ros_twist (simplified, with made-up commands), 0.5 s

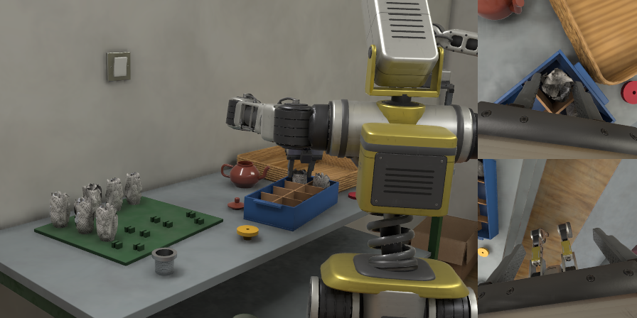R 384 -125 339, 0 0 -100, 0 -100 0, 110. L 618 188 88, 42 9 -90, 20 -98 0, 52. Base. Camera -1279 243 619, 96 7 -25, 8 -100 4

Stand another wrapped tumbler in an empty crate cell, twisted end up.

right_twist: {linear: {x: 0.000, y: 0.000, z: 0.000}, angular: {x: 0.00, y: 0.00, z: 0.00}}
right_gripper: {position: 0.110}
left_twist: {linear: {x: 0.001, y: 0.001, z: -0.002}, angular: {x: -0.01, y: 0.01, z: 0.00}}
left_gripper: {position: 0.063}
cmd_vel: {linear: {x: 0.000, y: 0.000}, angular: {z: 0.000}}
